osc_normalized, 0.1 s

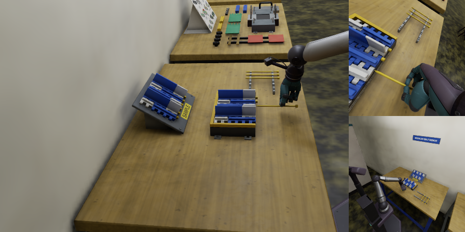R 495 26 37, 18 34 -93, -3 -94 -35, 0, tips 18 36 106, 20 51 108, 6 44 68, -10 41 60, -21 40 54. Base. Camera 595 1514 766, 20 -87 -45, -98 -18 -8

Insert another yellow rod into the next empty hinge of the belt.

[0.028, 0.001, -0.002, 0.000, 0.000, 0.000, 1.00, 0.000, 0.000, 0.000, 0.000, 0.000, 0.000, 0.000, 0.000, 0.000, 0.000, 0.000, 0.000, 0.000, 0.000, 0.000, 0.000, 0.000, 0.000]
